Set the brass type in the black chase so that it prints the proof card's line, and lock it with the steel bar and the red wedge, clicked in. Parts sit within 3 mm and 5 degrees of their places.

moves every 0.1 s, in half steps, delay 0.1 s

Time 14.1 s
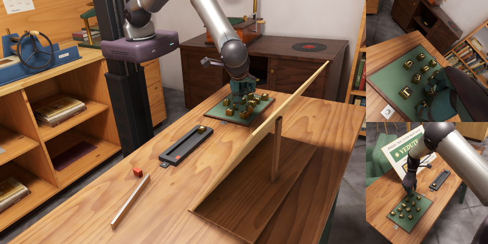C530 R540614490500600500520500598019t514523624i515571625m507543574r490541566l479539559e499509521

R553498537500420500500e563558535
R541498530500436500500
R526500520500460500500
R512500511
hold
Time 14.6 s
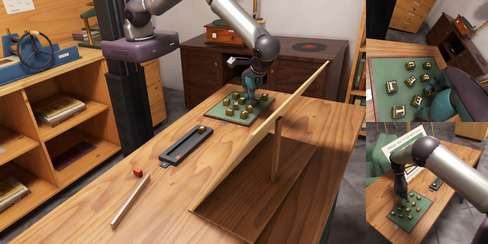C530 R547614494500600500485500599019t514523624i515571625m507543574r490541566l479539559e508516527

R500498500500498500500
hold
hold
R498514499
R498530499e513530500
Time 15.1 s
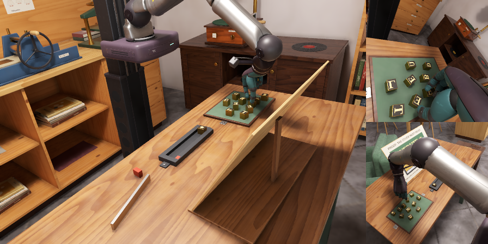C530 R547615494500600500485500599019t514523624i515571625m507543574r490541566l479539559e509517527

R498542499e519540503
R498544499500498500500t501505500i500496500
R498534499
R497522501t500504500i500496500
Rt500504500i500496500
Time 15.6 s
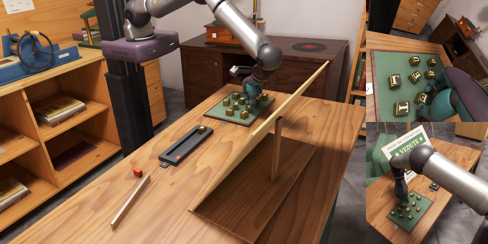C530 R547622494500600500484500599013t515528624i515567625m507543574r490541566l479539559e511523527

Ri500496500
R497500501t500499500i500501500
Rt501505499i501495499m500500499r500500499
Rt501512497i502488497m500500497r500500497l500500497
Rt501517495i502484495
Rm500500497r500500497
Rt501516495i502484495m500500497r500500497l501501498
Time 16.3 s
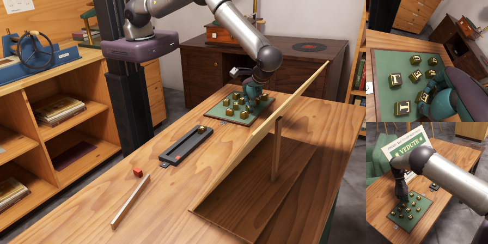C530 R547622494500600500484500599009t515530624i515565625m507543571r490541562l479539556e511523527

Rm500500497l501501498
Rm500500497r500500497l500501498
R497496501m500500497l500500498
R497478501m500500497r500501497l500500498
R495458497500506500500
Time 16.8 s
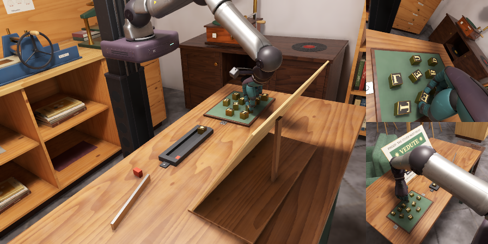C530 R547622494500600500484500599009t515530624i515565625m507543566r490541559l479540553e511523527

R480444487500526500500m500500497r500501498l500501498
R459442474500552500500
R439458461500578500500
R428476453500594500500m500502499r500501499
R422492450500602500500
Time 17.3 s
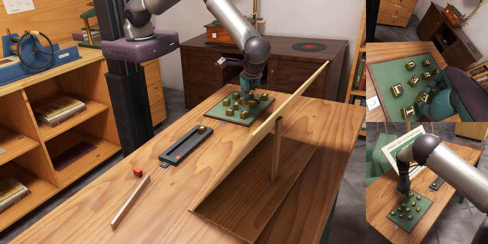C530 R540613489500600500518500598009t515530624i515565625m507544563r490542557l478541551e505511525

R420500449501604498500e438444472
R419502448501606498500
R419502448500606500500
R419502448500606500500
R420502449500606500500
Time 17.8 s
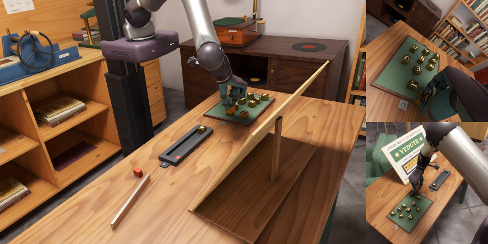C530 R525613479500600500579500562010t515530624i515565625m507545563r490542556l478541551e494501521

R419502448500606500500
R419502448500606500500
R419502448500606500500
R420500449498604499500
R422502450499602502500
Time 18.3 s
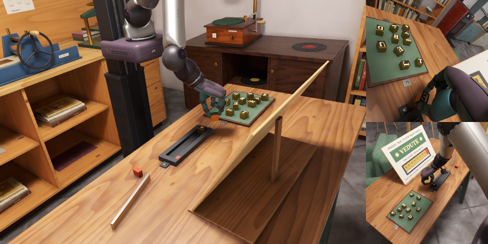C530 R509614468501600501600500494010t515530624i515565625m507545563r490542556l478541551e486494520

R425500454499596502500
R436502462499582502500
R450500470499564502500
R467500481499542502500
hold
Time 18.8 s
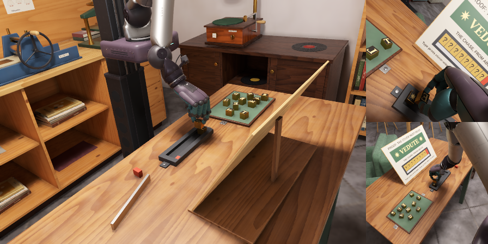C530 R497615460500600501582501443010t515530624i515565625m507545563r490542556l478541551e483491521

R492498498498508499500
R497498501
hold
hold
R499514502
